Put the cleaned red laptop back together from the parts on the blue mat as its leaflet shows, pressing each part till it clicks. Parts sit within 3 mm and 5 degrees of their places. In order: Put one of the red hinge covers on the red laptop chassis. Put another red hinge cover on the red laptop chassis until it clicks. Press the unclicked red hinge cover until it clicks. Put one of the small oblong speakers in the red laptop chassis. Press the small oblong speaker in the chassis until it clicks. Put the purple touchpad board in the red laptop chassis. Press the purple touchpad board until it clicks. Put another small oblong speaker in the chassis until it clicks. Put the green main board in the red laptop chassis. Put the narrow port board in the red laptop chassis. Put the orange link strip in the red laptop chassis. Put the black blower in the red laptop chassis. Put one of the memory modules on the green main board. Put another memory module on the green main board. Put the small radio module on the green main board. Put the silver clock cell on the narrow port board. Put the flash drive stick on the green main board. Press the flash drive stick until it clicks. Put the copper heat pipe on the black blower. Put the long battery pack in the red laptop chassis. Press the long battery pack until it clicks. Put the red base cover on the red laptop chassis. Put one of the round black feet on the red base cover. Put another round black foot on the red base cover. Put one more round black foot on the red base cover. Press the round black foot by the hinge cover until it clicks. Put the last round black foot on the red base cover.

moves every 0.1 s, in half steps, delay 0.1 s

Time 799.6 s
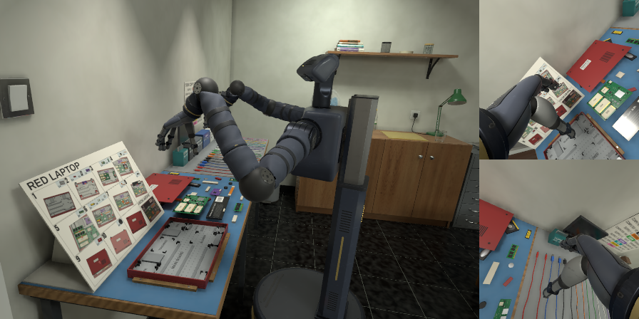C517 R474569608500600500410500544096t515488623i521606624m504606625r487607622l472604602e545548656 L455563481500600500590500456096t515512623i521394624m504394625r487393622l472396602e514571428

hold
R500496500 L500496500
R500484500e500484500 L500484500e500484500
R500468500e500468500 L500468500e500468500
R502454501e500456500 L502454501e500456500
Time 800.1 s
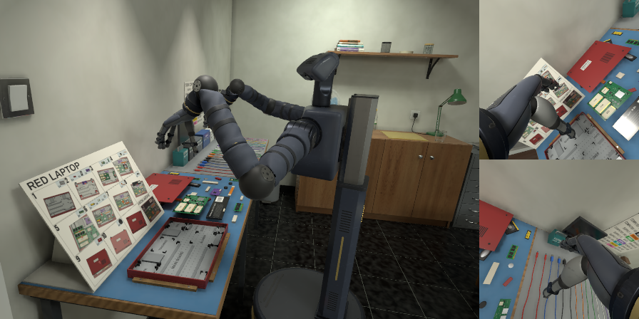C517 R474565608500600500410500544096t515488623i521606624m504606625r487607622l472604602e545544656 L454560481500600500590500456096t515512623i521394624m504394625r487393622l472396602e514567428

R503446500e498452499 L502446501e498446499
R500448500e498452499 L500448500e498448499
R500458500e500458500 L500458500e500458500
R500462500e500460500 L500462500e500462500
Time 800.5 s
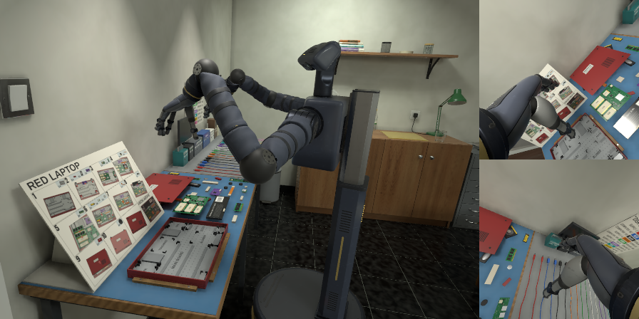C517 R474554608500600500410500544096t515488623i521606624m504606625r487607622l472604602e545534656 L454549481500600500590500456096t515512623i521394624m504394625r487393622l472396602e514556427

R500462500e500462500 L500464500e500464500
R500464500e500464500 L500464500e500464500
R500464500e500464500 L500464500e500466500
R500468500e502466501 L502466501e500468500
